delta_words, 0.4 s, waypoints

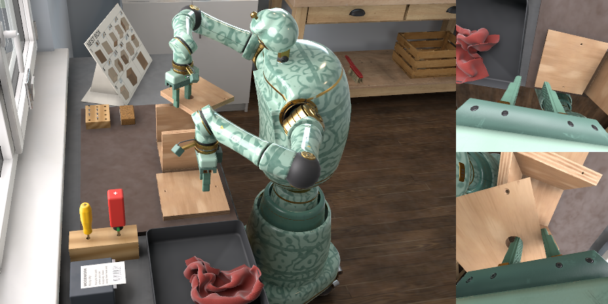R -101 994 1621, -1 100 -1, -72 -2 -69, 37. L -8 1029 1240, 0 100 0, -17 0 99, 44. Base. Camera 1215, 3 59 80, 100 -6 0

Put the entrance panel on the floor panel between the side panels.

R right 25 up 5 near 52 cw 25 close 37 L right 0 tipaway 0
